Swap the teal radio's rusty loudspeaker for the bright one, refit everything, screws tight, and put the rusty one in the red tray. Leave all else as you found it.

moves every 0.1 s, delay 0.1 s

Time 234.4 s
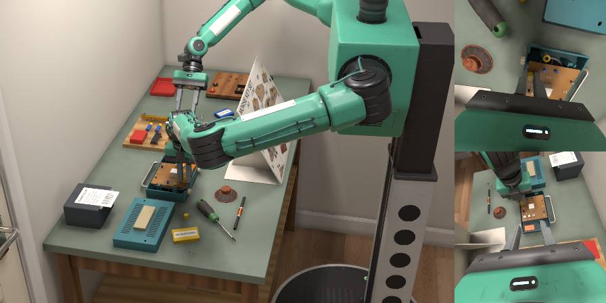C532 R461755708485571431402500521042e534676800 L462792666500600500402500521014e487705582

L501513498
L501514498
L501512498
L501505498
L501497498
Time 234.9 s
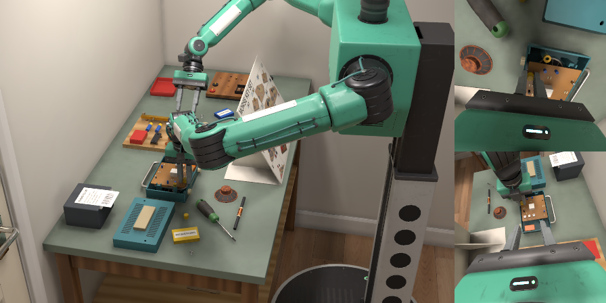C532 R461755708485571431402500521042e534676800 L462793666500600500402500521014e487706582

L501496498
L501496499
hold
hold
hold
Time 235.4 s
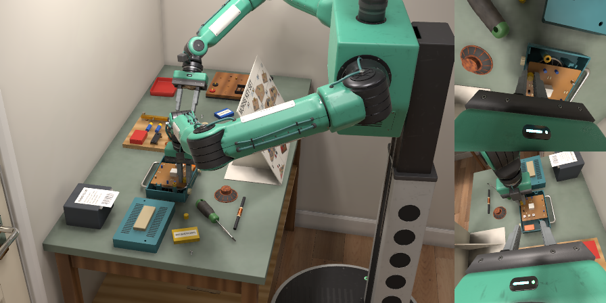C532 R461755708485571431402500521042e534676800 L462793666500600500402500521014e487706582

hold
L501498499500500500514
hold
hold
hold
hold
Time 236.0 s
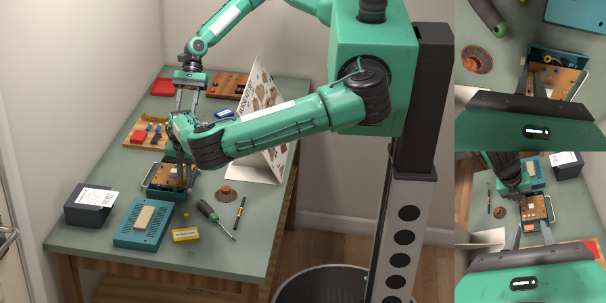C532 R461755708485571431402500521042e534676800 L462793666500600500402500521014e487706582

hold
hold
hold
L501495499
L501486499
L501476494
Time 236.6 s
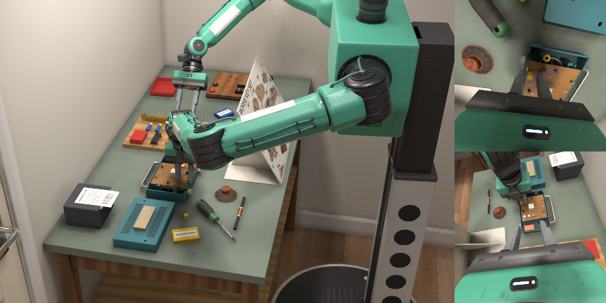C532 R461755708485571431402500521042e534676800 L462791666500600500402500521028e487704581

L501471485
L502475471e501482472
L504487456e506486460
L505497447e511493455
L505500443e515495452
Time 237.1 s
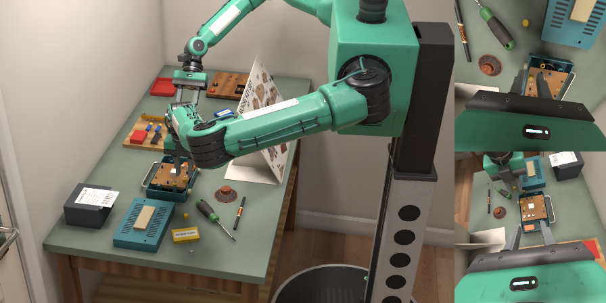C532 R461755708485571431402500521042e534676800 L463781652500600500402500521028e489697563

L504506452
L504519465
L503526479
L501525491
L501517498
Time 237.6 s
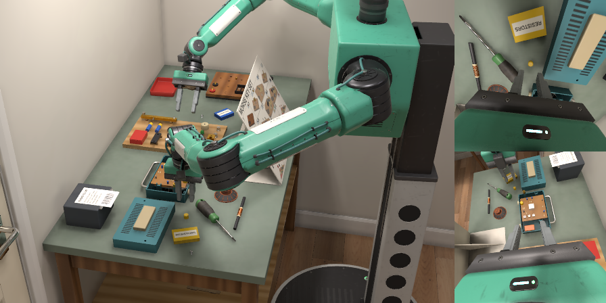C532 R461755708485571431402500521042e534676800 L465789633500600500402500521028e495700551

hold
L501500500
hold
hold
hold
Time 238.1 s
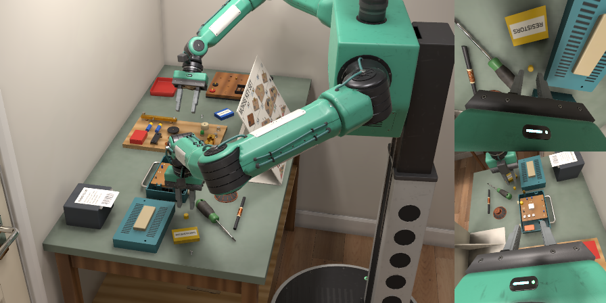C532 R461755708485571431402500521042e534676800 L465792633500600500402500521028e495701552

hold
L501499501
hold
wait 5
L500505499
L500512498
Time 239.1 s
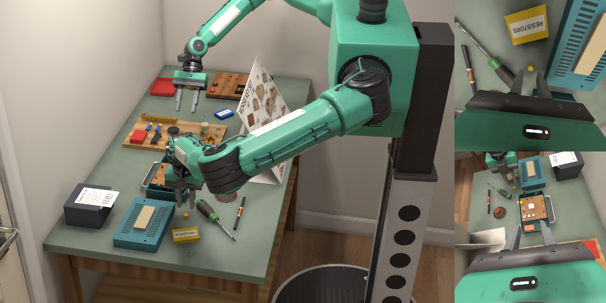C532 R461755708485571431402500521042e534676800 L465792633500600500402500521028e495702552

L501517498
L501518499
L501516499e499507507
L501513499
hold
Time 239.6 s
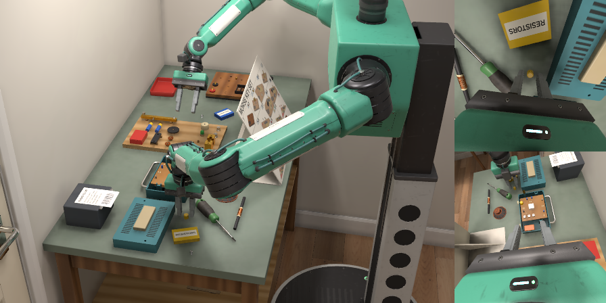C532 R461755708485571431402500521042e534676800 L464801632500600500402500521028e495706554

L501501500
L501499500
L501499500500500500472
hold
hold
hold
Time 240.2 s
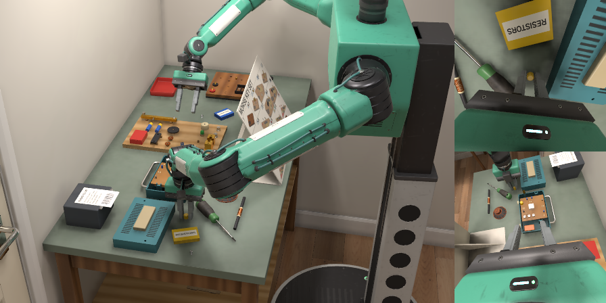C532 R461755708485571431402500521042e534676800 L464802633500600500402500521014e495706555

hold
hold
L501491499
L501480499
L501466500
L500456501
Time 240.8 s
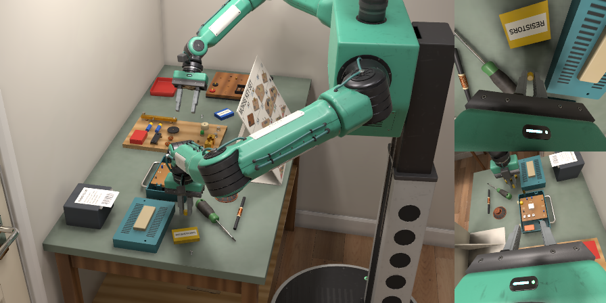C532 R461755708485571431402500521042e534676800 L464794633500600500402500521014e495702552

L496458507e494478501
L490465516
L482481529500500500500
L474493539
L472499544
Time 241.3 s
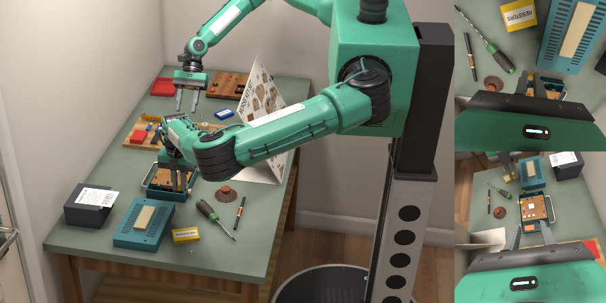C532 R461755708485571431402500521042e534676800 L457780644500600500402500521014e490696561

L471499545
L472499543e489504553
L473500542
L476506536
L482514528
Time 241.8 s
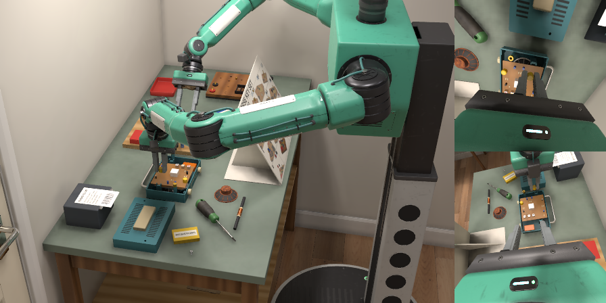C532 R461755708485571431402500521042e534676800 L441781667501600500402501521014e485699588

L491519514
L498519504
L501512498
hold
hold
